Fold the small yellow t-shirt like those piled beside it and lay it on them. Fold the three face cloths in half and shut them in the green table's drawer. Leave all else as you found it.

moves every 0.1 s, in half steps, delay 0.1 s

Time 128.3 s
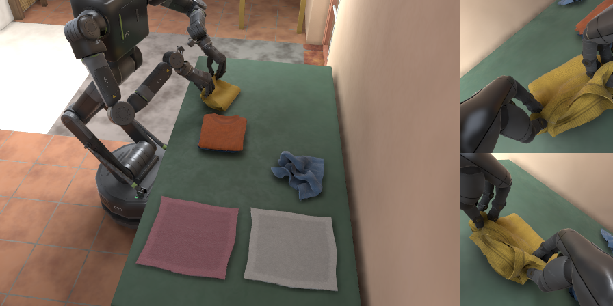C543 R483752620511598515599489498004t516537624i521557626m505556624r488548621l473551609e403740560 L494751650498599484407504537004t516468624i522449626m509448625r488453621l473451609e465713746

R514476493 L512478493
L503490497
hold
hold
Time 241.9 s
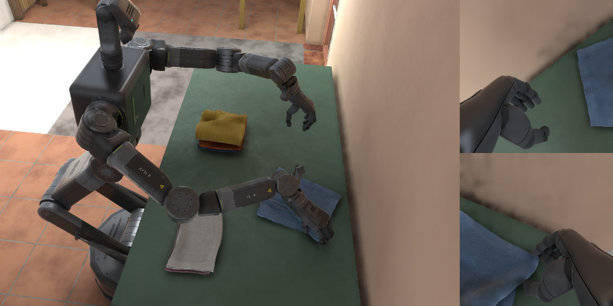C543 R576762437509599495588490454042t515519624i521577626m503574626r488575622l472577609e473718428 L568725527487599502402487513040t515481624i521426625m504425625r488426621l472424609e505697591

Ri500508501
Ri500502501m500498500
Ri500504500
Ri500506499
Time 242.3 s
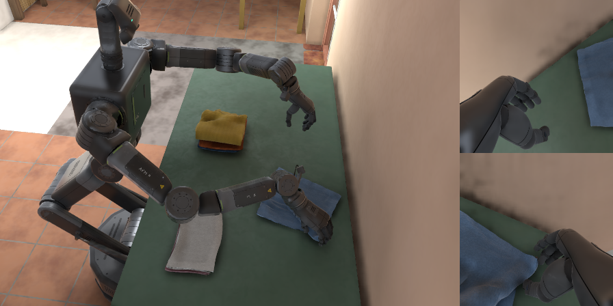C543 R576762437509599495588490454046t515519624i521591627m504568625r488575622l472577609e473718428 L568725527487599502402487513040t515481624i521426625m504425625r488426621l472424609e505697591

Ri500506499
Ri500504500
Ri500503500
Ri500503500
Ri500505499
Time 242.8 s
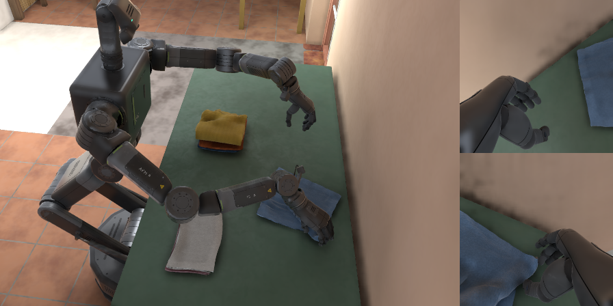C543 R576762437509599495588490454050t515519624i521599626m504567625r488575622l472577609e473718428 L568725527487599502402487513040t515481624i521426625m504425625r488426621l472424609e505697591

hold
R498488500
R499474498501500502500
R499460496503500505500
R499456494504500507500
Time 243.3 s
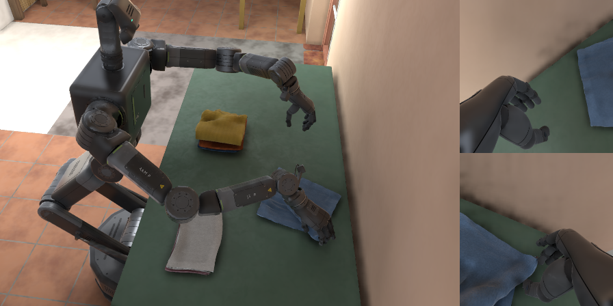C543 R576760437509600496589490454051t515519624i521603625m504567625r488575622l472577609e473717428 L568725527487599502402487513040t515481624i521426625m504425625r488426621l472424609e505697591

R492454498504498509500
R478450505502494509500
R468446513502490509500e495476478
R466444514504490509500
